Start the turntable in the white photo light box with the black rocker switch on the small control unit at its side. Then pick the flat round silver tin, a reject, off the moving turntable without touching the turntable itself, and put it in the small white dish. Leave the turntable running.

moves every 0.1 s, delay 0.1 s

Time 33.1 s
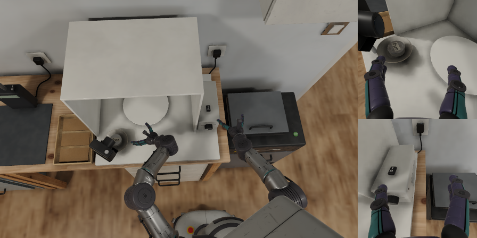C569 R554750347487550586599500515083t500450596i508549597m492549597e581704265 L460766336427553544552500586083t500550596i508451597m492451597e468729269

hold
hold
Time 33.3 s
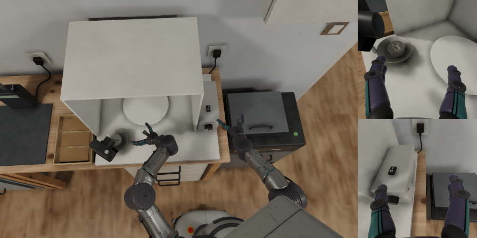C569 R554750347487550586599500515083t500450596i508549597m492549597e581704265 L460766336427553544552500586083t500550596i508451597m492451597e468729269

hold
hold
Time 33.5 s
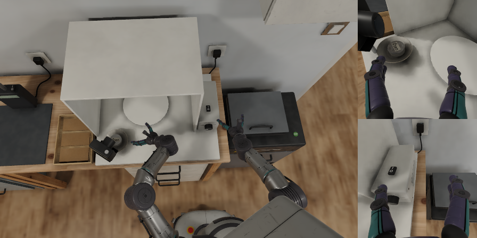C569 R554750347487550586599500515083t500450596i508549597m492549597e581704265 L460766336427553544552500586083t500550596i508451597m492451597e468729269

hold
hold
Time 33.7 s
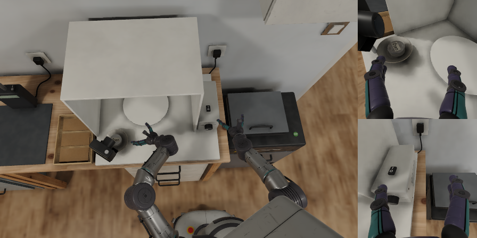C569 R554750347487550586599500515083t500450596i508549597m492549597e581704265 L460766336427553544552500586083t500550596i508451597m492451597e468729269

hold
hold
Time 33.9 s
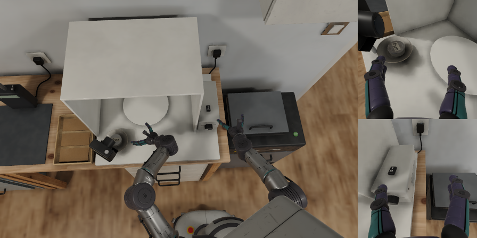C569 R554750347487550586599500515083t500450596i508549597m492549597e581704265 L460766336427553544552500586083t500550596i508451597m492451597e468729269

hold
hold
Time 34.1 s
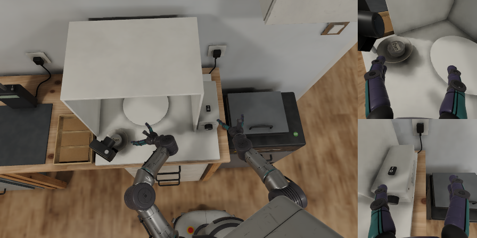C569 R554750347487550586599500515083t500450596i508549597m492549597e581704265 L460766336427553544552500586083t500550596i508451597m492451597e468729269

hold
hold
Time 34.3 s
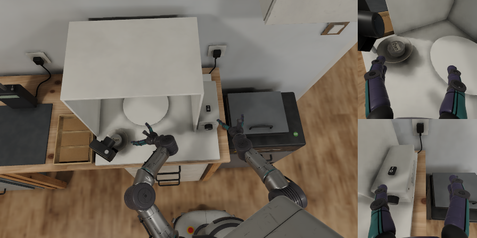C569 R554750347487550586599500515083t500450596i508549597m492549597e581704265 L460766336427553544552500586083t500550596i508451597m492451597e468729269

hold
hold
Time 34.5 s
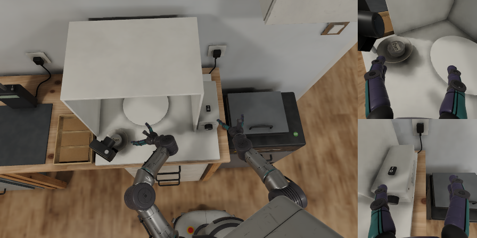C569 R554750347487550586599500515083t500450596i508549597m492549597e581704265 L460766336427553544552500586083t500550596i508451597m492451597e468729269

done
